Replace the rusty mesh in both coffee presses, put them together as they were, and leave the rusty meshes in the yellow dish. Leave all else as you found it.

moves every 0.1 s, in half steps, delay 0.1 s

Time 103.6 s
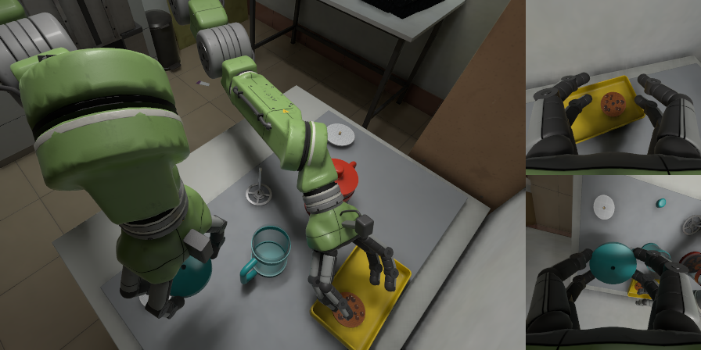C553 R474593282500600500549500587054t519465646i518535646m482535646r482464646e425556337 L538618283540556427412500452067t518542647i518458646m482458647r482543647e478587397

Ri498488498m498489498r498514498 L472418555486496491500
Ri498488498m498489498r498514498 L466426560485496490500
Ri498488498m498489498r498514498 L461442569483498491500
Ri498488498m498489498r498514497 L452468577485504493500
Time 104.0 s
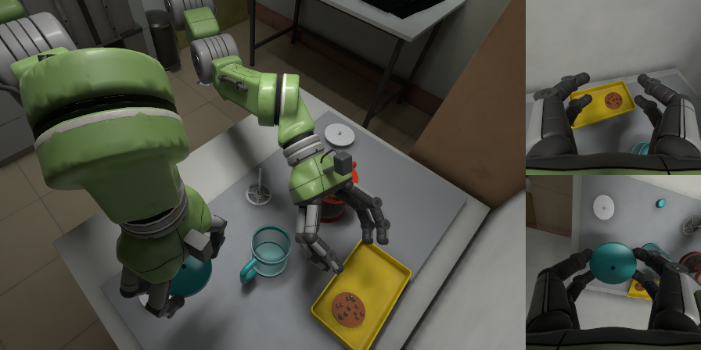C553 R474593282500600500549500587054t519465646i518535646m482535646r482464646e425556337 L531600297546543422414500449068t518542647i518458646m482458647r482542647e470603411

Ri498488498m498489498r498514497 L445490584486506491500
Ri498488498m498489498r498514498 L442504589485508490500
Ri498488498m498489498r498513498 L438508591483510491500
R499498504i498488498m498489498r498513498 L433510581485510493500
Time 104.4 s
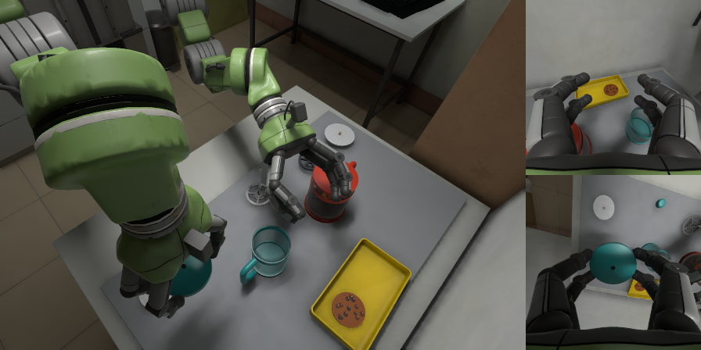C553 R474593283500600500549500587054t519465646i518535646m482535646r482464646e425556337 L519599314544532416411500454068t518542647i518458646m482458647r482542647e463614425

Ri498488498m498489498r498513498 L427510562489510494500
Ri498488498m498489498r498513498 L417512535492514497500
Ri498488498m498489498r498513498 L408512511496516499500
Ri498488498m498489498r498513498 L397514494499518499500
